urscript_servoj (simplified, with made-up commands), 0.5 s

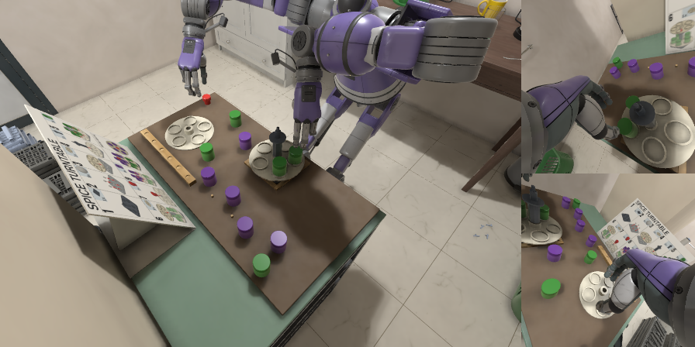R joints 143 77 -100 120 90 -59 12, 491 -251 166, 0 -1 -100, 85 53 0, 51, tips 15 14 124, 24 80 125, 7 80 125, -10 41 66. L joints 153 31 -108 132 84 -101 141, 428 113 158, 0 0 -100, -71 -71 0, 47, tips 15 -16 124, 24 -78 125, 7 -78 125, -10 -40 66. Torso joints 309. Base. Camera 845 431 652, -41 -47 -79, -73 68 -3
right: servoj([2.5007, 1.3458, -1.7530, 2.0868, 1.5779, -1.0281, 0.2050])
right: rq_move(119)
right: set_thumb([0.015, 0.014, 0.124])
right: set_index([0.024, 0.080, 0.125])
right: set_middle([0.007, 0.080, 0.125])
right: set_ring([-0.010, 0.041, 0.066])
left: servoj([2.6620, 0.5398, -1.8813, 2.3020, 1.4621, -1.7688, 2.4589])
left: rq_move(129)
left: set_thumb([0.015, -0.016, 0.124])
left: set_index([0.024, -0.078, 0.125])
left: set_middle([0.007, -0.078, 0.125])
left: set_ring([-0.010, -0.040, 0.066])
set_torso([0.309])
set_base([0.000, 0.000, 0.0000])

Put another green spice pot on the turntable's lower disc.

right: servoj([2.3956, 1.3383, -1.8067, 2.2026, 1.6342, -0.8874, -0.0451])
right: rq_move(120)
left: servoj([2.6411, 1.0714, -1.7358, 2.3381, 1.2689, -1.5625, 1.5141])
left: rq_move(123)
left: set_thumb([0.015, -0.014, 0.124])
left: set_middle([0.007, -0.079, 0.125])
left: set_ring([-0.010, -0.041, 0.065])
set_torso([0.310])
set_base([0.000, 0.000, 0.0001])
